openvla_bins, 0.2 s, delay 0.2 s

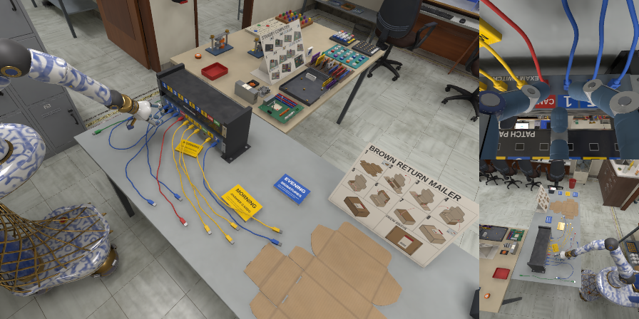R -377 -200 1196, 43 11 90, -32 -91 27, 22, tips 0 -19 147, 17 9 147, -16 10 147. Base. Camera 944, 8 -64 -77

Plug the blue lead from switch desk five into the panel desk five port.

95 113 136 127 126 127 40 128 128 128 128 128 128 128 128 128 128 128 128
